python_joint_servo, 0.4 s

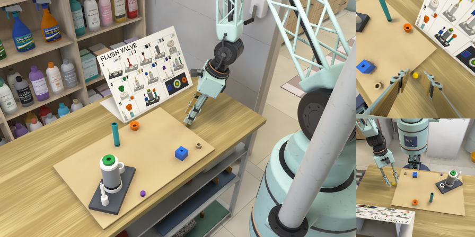R joints 17 49 143 143 29 -22, 567 -61 64, 27 22 -94, 64 -77 0, 46. Torso joints 284. Camera -122 676 946, 53 -52 -67, -68 -74 3
arm.servo_j([0.299, 0.864, 2.493, 2.492, 0.508, -0.381])
arm.gripper.move(0.046)
torso.move(0.284)

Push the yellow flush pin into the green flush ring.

arm.servo_j([0.297, 0.875, 2.491, 2.506, 0.517, -0.393])
